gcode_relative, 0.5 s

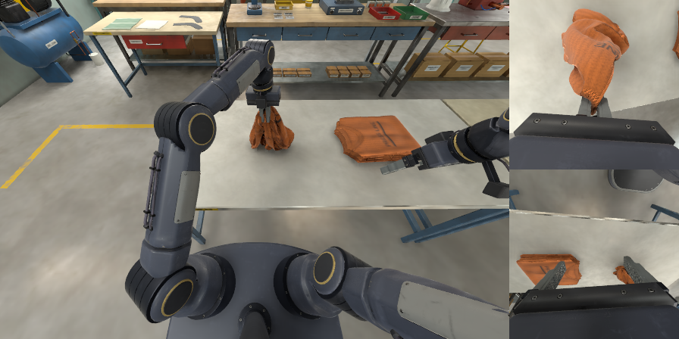R 312 -403 1109, 32 8 -94, -18 98 2, 110. L 588 -45 1047, 1 -13 -99, -23 -97 13, 9. Base. Head 0 55. Camera 44 -1 1482, 57 0 -82, 0 -100 0

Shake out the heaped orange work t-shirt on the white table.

T1 G91 G1 X7.8 Y7.7 Z12.8 A1.6 B-7.1 C3.7 S110.0
T2 G91 G1 X-1.3 Y4.9 Z51.9 A-5.7 B2.0 C19.6 S5.4
